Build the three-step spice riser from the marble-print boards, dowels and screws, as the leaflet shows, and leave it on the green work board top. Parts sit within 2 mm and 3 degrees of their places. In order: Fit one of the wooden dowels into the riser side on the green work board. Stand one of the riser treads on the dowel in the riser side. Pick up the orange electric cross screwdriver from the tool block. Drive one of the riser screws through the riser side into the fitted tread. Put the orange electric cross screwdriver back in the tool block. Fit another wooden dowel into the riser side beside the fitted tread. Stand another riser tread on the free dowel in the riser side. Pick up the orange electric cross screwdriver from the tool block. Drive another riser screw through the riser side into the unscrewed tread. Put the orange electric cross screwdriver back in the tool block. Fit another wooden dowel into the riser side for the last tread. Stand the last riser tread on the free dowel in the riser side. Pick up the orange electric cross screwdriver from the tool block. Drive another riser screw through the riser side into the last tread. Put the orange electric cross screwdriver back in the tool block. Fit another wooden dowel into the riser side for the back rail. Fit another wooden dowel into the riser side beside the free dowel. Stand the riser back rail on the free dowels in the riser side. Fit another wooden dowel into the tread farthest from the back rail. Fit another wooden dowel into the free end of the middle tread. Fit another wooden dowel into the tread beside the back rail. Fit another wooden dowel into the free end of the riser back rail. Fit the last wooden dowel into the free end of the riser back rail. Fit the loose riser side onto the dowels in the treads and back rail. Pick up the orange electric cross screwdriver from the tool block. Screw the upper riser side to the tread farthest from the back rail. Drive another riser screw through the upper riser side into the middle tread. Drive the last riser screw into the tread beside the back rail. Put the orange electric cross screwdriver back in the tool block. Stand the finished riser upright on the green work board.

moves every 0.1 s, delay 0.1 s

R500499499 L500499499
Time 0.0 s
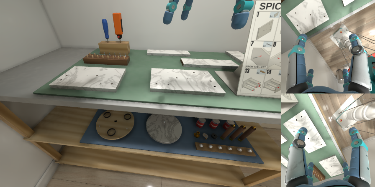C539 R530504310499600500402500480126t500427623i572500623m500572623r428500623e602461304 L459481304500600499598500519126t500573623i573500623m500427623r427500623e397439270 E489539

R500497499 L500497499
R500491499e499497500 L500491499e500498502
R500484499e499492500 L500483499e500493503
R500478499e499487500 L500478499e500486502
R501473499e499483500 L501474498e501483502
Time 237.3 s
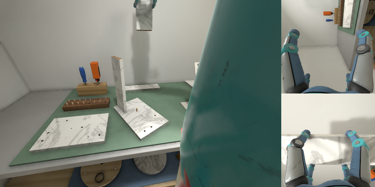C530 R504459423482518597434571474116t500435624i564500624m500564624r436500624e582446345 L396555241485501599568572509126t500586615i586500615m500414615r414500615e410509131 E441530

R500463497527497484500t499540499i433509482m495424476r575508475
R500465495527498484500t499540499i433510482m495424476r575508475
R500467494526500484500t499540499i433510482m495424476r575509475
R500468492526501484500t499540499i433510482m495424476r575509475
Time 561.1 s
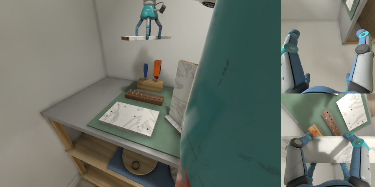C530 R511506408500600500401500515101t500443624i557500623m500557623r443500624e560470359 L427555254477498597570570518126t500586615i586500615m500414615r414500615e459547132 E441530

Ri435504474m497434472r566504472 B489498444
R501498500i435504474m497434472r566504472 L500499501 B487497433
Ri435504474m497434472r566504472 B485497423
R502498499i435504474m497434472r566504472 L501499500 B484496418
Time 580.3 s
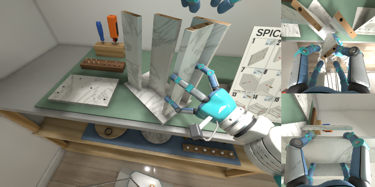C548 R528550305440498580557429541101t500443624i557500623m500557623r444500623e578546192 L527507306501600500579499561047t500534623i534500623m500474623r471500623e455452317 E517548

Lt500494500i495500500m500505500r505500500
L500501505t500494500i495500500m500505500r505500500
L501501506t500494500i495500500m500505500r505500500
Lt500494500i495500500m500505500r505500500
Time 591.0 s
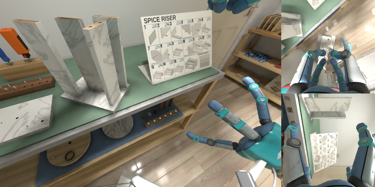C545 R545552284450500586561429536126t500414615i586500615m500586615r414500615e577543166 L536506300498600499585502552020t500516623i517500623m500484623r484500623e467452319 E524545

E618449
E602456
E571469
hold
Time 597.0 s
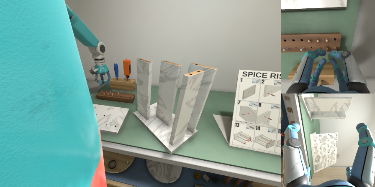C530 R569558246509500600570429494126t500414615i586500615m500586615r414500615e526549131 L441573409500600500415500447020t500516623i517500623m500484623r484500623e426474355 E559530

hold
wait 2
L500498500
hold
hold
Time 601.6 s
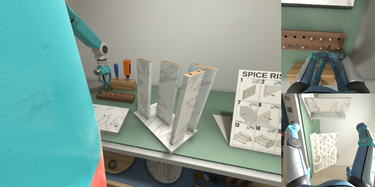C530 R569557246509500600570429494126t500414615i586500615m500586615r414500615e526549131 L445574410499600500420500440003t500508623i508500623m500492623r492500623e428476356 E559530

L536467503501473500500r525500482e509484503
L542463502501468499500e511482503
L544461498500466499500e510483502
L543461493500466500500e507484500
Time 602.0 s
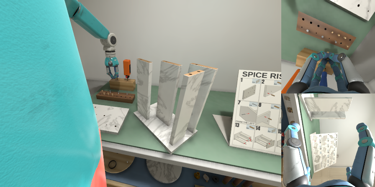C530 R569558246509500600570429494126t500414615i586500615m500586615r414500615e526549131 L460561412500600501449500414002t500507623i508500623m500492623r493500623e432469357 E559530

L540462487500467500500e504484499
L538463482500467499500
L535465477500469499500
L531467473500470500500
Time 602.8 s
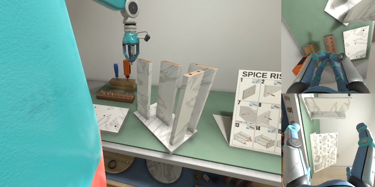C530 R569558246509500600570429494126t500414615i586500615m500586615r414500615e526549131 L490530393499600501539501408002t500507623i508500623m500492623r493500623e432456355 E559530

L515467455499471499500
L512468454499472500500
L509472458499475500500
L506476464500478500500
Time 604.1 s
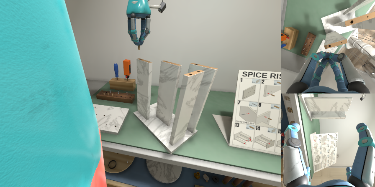C530 R569558246509500600570429494126t500414615i586500615m500586615r414500615e526549131 L499508360500600500588500453002t500507623i508500623m500492623r493500623e427449351 E559530

L502508499
L502511498501501501500r529500477
L503513498501501501500
L503513498501500501500
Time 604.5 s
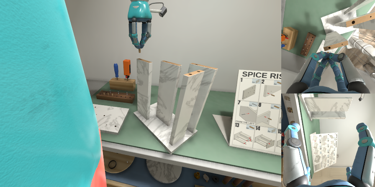C530 R569558246509500600570429494126t500414615i586500615m500586615r414500615e526549131 L500512360499600500588501453002t500507623i508500622m500492623r493500623e429450352 E559530

L502512498501500501500
L501510498
L501508499
L500505500
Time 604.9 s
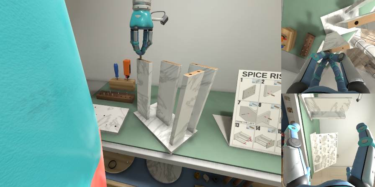C530 R569558246509500600570429494126t500414615i586500615m500586615r414500615e526549131 L501518359497600502588503453002t500507623i508500622m500492623r493500623e431452354 E559530

L499504500
hold
L499503500
hold
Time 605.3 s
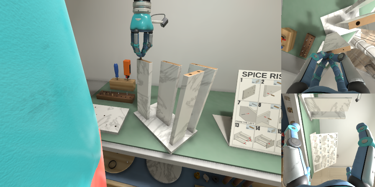C530 R569558246509500600570429494126t500414615i586500615m500586615r414500615e526549131 L501519360498600502588503453002t500507622i508500622m500492623r493500623e431453354 E559530

hold
L499500500t500477483i468500472m500533470r532500471
L499499500t500478484i469500474m500532472r531500473
Lt500492495i488500493m500513493r512500493
Lt500501500i501500500m500499500r499500500
Lt500502500i502500500m500498500r498500500
L500499500t500503500i503500500m500497500r497500500
Lt500504500i504500500m500496500r496500500
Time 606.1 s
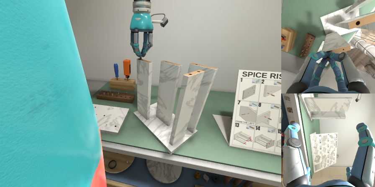C530 R569558246509500600570429494126t500414615i586500615m500586615r414500615e526549131 L501519359497600502588503453006t500509623i510500623m500490623r491500623e431452354 E559530

Lt500513500i513500500m500487500r486500500
Lt500519500i518500500m500482500r480500500
Lr483500500
Lt500509500
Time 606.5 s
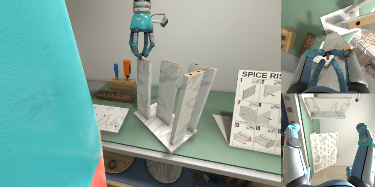C530 R569558246509500600570429494126t500414615i586500615m500586615r414500615e526549131 L501519359497600502588503453033t500524623i522500623m500478623r478500623e431453354 E559530

Lr496500500
hold
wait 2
Lt500496500i496500500m500504500r504500500
L499498500500495500500t500495500m500505500r505500500
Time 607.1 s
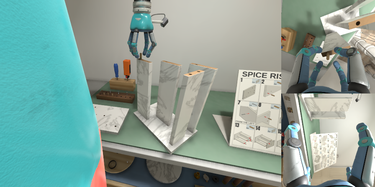C530 R569558246509500600570429494126t500414615i586500615m500586615r414500615e526549131 L501519359497600502588503453045t500529623i529500623m500471623r471500623e431452354 E559530

L499499500499490500500t500501500i501500500m500499500r499500500
L499503500499485499500
L500509500499483498500i503500500
L499519501500485498500
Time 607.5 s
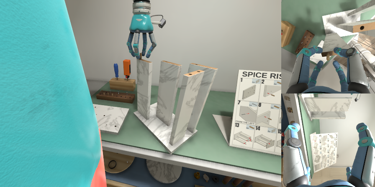C530 R569558246509500600570429494126t500414615i586500615m500586615r414500615e526549131 L501520360498600500595502468044t500529623i529500623m500472623r472500623e431453354 E559530

L499528501500489499500e503502502
L500531500e507505504
L501528500
L500524500
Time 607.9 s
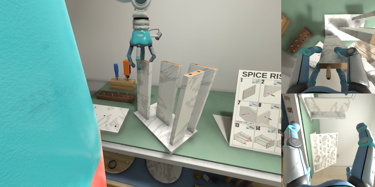C530 R569558246509500600570429494126t500414615i586500615m500586615r414500615e526549131 L501532360499600500598501481046t500530623i529500623m500470623r471500623e433454355 E559530

L499518500
L499513499
L499512499500499500500
L498515499
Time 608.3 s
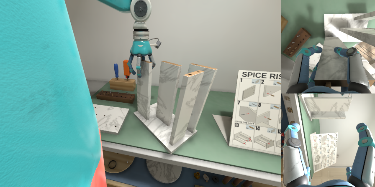C530 R569558246509500600570429494126t500414615i586500615m500586615r414500615e526549132 L501539360500600500598500481046t500530623i529500623m500470623r471500623e434457356 E559530

L498518499
L499519499499501501500e511497502
L498520499e516489502
L497519500e515488501
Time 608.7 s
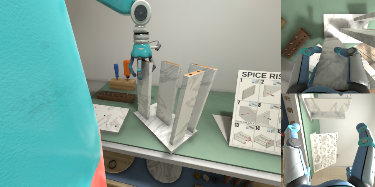C530 R569557246509500600570429494126t500414615i586500615m500586615r414500615e527549132 L502541360501600500598499481046t500530623i529500623m500470623r471500623e436456357 E559530

Le514493502
L496518500
hold
L496517500
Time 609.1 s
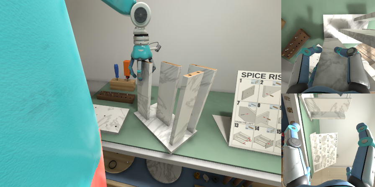C530 R569558246509500600570429494126t500414615i586500615m500586615r414500615e526549132 L502542361502600500598498481046t500530623i529500623m500470623r471500623e439452357 E559530

hold
hold
L496518500e511499502
L496519500e514497502
Le512499502
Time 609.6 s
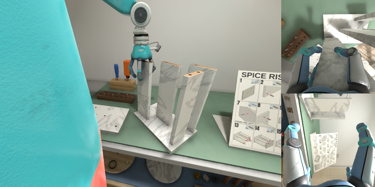C530 R569558246509500600570429494126t500414615i586500615m500586615r414500615e526549132 L502542361502600500598498481046t500530623i529500623m500470623r471500623e440451357 E559530

hold
hold
hold
L496508500
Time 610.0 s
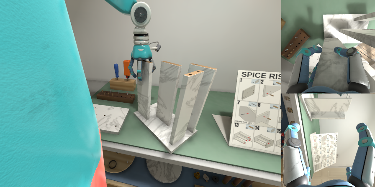C530 R569558246509500600570429494126t500414615i586500615m500586615r414500615e527549132 L502542361502600500598498481046t500530623i529500623m500470623r471500623e441449357 E559530

L496499500
L498493500
L498487499
L498473499
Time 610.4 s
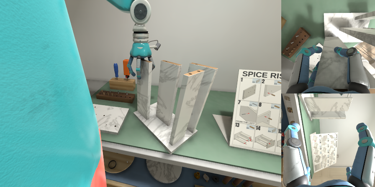C530 R569557246509500600571429494126t500414615i586500615m500586615r414500615e526549131 L501540360499600499598500481046t500530623i529500623m500470623r471500623e439449355 E559530

L498462500501500501500
L498455500
L497453502500502501500t500496500i496500500m500504500r504500500
L494452506500508501500t500488500i488500500m500512500r512500500
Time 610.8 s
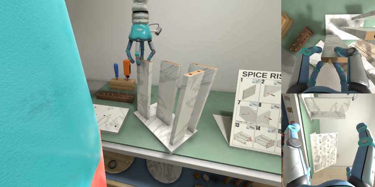C530 R569557246509500600570429494126t500414615i586500615m500586615r414500615e526549131 L500524360499600500598501481046t500530623i529500623m500470623r471500623e433447353 E559530

L490454511500515501500t500488500m500512500r512500500
L485466517500523500500t500495499i493500498m500507498r508500498
L481480523500529500500t500482491i474500486m500526486r526500486
L476498527500534501500t500496498i494500497m500507497r507500497
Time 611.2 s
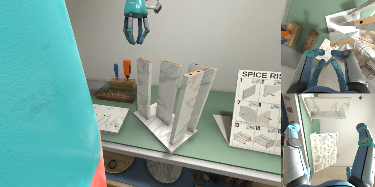C530 R569558246509500600570429494126t500414615i586500615m500586615r414500615e526549131 L495507366499600501589502455024t500519623i518500622m500482622r482500622e426446350 E559530

L474514528500537501500t500484492i479500488m500521488r521500488
L476527525500534501500t500507504i509500506m500491506r490500506
L478536521500529501500t500497499i494500498m500506498r506500498
L481544517500525500500t500508504i510500506m500491505r490500505
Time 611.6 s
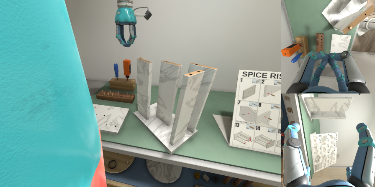C530 R569557246509500600570429494126t500414615i586500615m500586615r414500615e526549131 L485515377498600501557502418007t500511620i508500619m500491619r492500619e421448348 E559530

L481550516501523500500t500505503r493500504
L481551515501522500500r491500504
L482549513500521500500
L482549513500522500500
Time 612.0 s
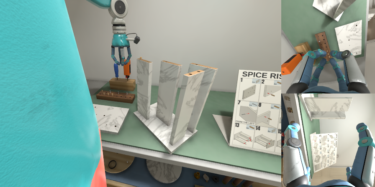C530 R569557246509500600570429494126t500414615i586500615m500586615r414500615e526549131 L477536384499600502526502403018t500516623i516500623m500484623r485500623e422450349 E559530

L480551513500522500500
L479550512501522500500
L479547512501522500500
L476543513500525500500
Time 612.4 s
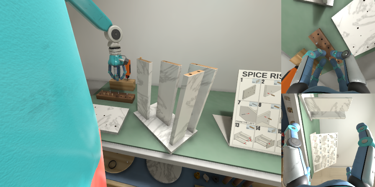C530 R569558246509500600570429494126t500414615i586500615m500586615r414500615e526549131 L468558390499600502494502400020t500517623i516500623m500484623r483500623e428454353 E559530

L472536515500529500500
L465524516500533500500
L461511516500536500500
L459504515500537500500
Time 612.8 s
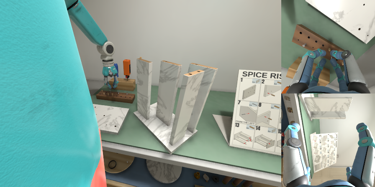C530 R569558246509500600570429494126t500414615i586500615m500586615r414500615e526549131 L455572397501600501452502413020t500517623i516500623m500484623r483500623e432462356 E559530

L462500514501535501500
L472499510501527501500
L483498506500516500500
L492498502500508500500
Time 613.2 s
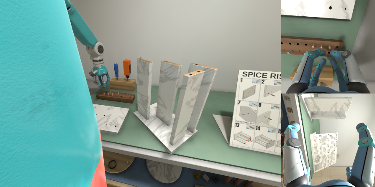C530 R569558246509500600570429494126t500414615i586500615m500586615r414500615e526549131 L441573402501600502419502442020t500517623i516500623m500484623r483500623e428465355 E559530

hold
hold
hold
hold
L500502500
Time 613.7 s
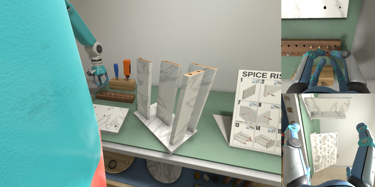C530 R569558246509500600570429494126t500414615i586500615m500586615r414500615e526549131 L440573402501600502416502445020t500517623i516500623m500484623r483500623e427465355 E559530

L501506500499500500500
L501512499
L501516499499500501500e510513505
L501518499499501501500e511515505
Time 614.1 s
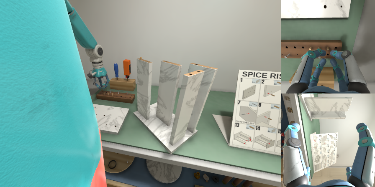C530 R569558246509500600570429494126t500414615i586500615m500586615r414500615e526549131 L440577402501600501416501445020t500517623i516500623m500484623r483500623e429468356 E559530

L502517500e510515504
L500517499
L500515500
L500511500
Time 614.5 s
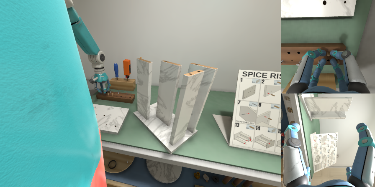C530 R569558246509500600571429494126t500414615i586500615m500586615r414500615e526549131 L440585402500600500416500446020t500517623i516500623m500484623r483500623e433474357 E559530

L500508500
L500505499
L500503499
hold
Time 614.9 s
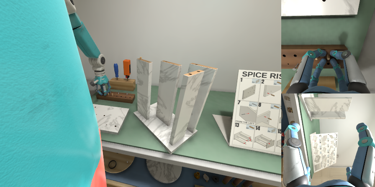C530 R569558246509500600570429494126t500414615i586500615m500586615r414500615e526549131 L440588402500600500416500446019t500516623i516500623m500484623r483500623e434477358 E559530

hold
hold
L500500500
L500498500t500497500i497500500m500503500r504500500
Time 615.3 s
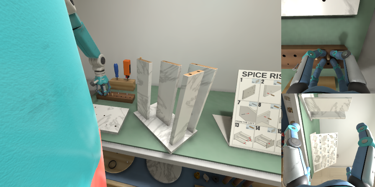C530 R569558246509500600570429494126t500414615i586500615m500586615r414500615e526549131 L440588402500600500416500446019t500516623i516500623m500484623r483500623e434478358 E559530

Lt500496500i496500500m500504500
Lt500495500m500504500r505500500
L500498499t500495500i495500500m500505500r505500500
Lt500496500i496500500m500505500r505500500
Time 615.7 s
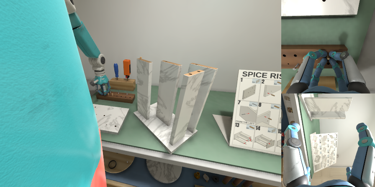C530 R569557246509500600570429494126t500414615i586500615m500586615r414500615e526549131 L440588402500600500416500446012t500512623i513500623m500487623r487500623e434477358 E559530

Lt500495500i495500500m500505500r505500500
L500499500t500495500i495500500m500505500r505500500
Lt500501500i495500500m500501500r501500500
Lt500497498i496500498m500505497r505500497
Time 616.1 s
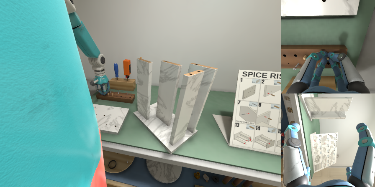C530 R569557246509500600570429494126t500414615i586500615m500586615r414500615e526549131 L440587402500600500416500446005t500508624i509500624m500490624r490500624e434477358 E559530

Lt500494496i492500495m500510494r510500494
L500499500t500492495i491500493m500511493r512500493
L500496500t500494497i493500495m500508496r509500495
L500491500
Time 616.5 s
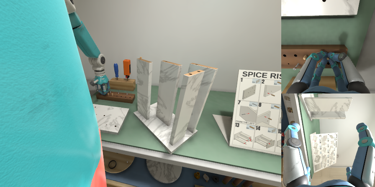C530 R569558246509500600570429494126t500414615i586500615m500586615r414500615e526549131 L441587402500600500416500446004t500508623i508500623m500491623r491500623e434477358 E559530

L500486499
L499482499
L499477500
L499475500
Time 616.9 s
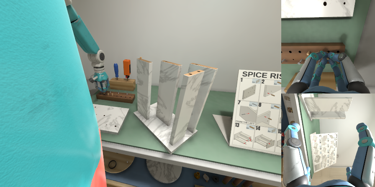C530 R569558246509500600570429494126t500414615i586500615m500586615r414500615e526549131 L440581402500600500416500446004t500508623i509500622m500491623r491500623e432473357 E559530

L500483500t500494497i492500496m500509495r509500495
L500493499r510500495
Li491500496
Lm500510495
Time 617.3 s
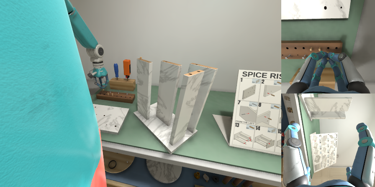C530 R569558246509500600570429494126t500414615i586500615m500586615r414500615e526549131 L441576402500600500416500446004t500508623i509500623m500491623r491500623e429467356 E559530

Lt500493496i491500495
Lr511500494
hold
Li491500495
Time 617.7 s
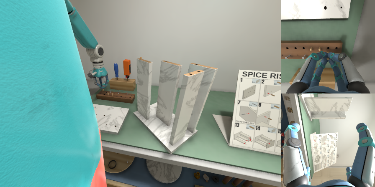C530 R569557246509500600570429494126t500414615i586500615m500586615r414500615e526549131 L441576402500600500416500446004t500508623i508500623m500491623r491500623e429467356 E559530

L501498501t500491495i488500493m500513492r513500492
L505495502t500486492i481500488m500520487r520500487
L512491504500501500500t500485490i479500485m500522484r523500484
L523485506500503500500t500485490m500522485
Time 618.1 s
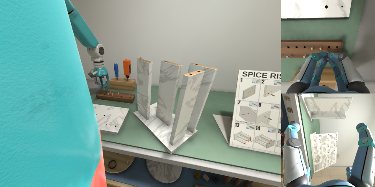C530 R569557246509500600570429494126t500414615i586500615m500586615r414500615e526549131 L442575403500600500416500446003t500507623i508500622m500492623r492500623e430467356 E559530

L532480508500504500500
L541475508500505500500
L547471508500505500500
L548470506500505500500
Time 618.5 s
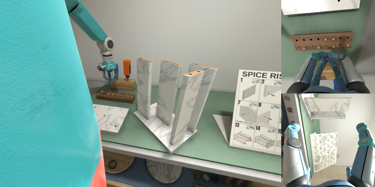C530 R569557246509500600570429494126t500414615i586500615m500586615r414500615e526549131 L457566406500600500412500452002t500507622i507500622m500492622r492500623e433465357 E559530

L546471503500505500500
L547471498500505500500
L548471493500505500500
L548470489500506500500
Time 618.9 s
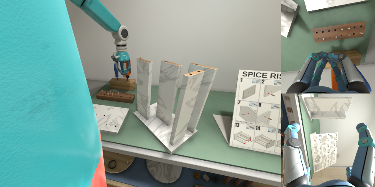C530 R569558246509500600570429494126t500414615i586500615m500586615r414500615e526549131 L478554406500600500409500459002t500507622i507500622m500492622r492500623e439462358 E559530

L544471486500505500500
L542471480500505500500e514489501
L541471475500505500500e513487500
L538471471500505500500e511487499
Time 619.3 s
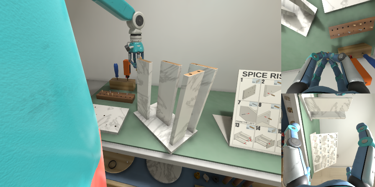C530 R569558246509500600570429494126t500414615i586500615m500586615r414500615e526549131 L497541399500600500406500466002t500507622i507500622m500492622r492500623e445458358 E559530

L534472468499505500500
L531471464499505500500
L529471461500506499500
L525472458500506499500
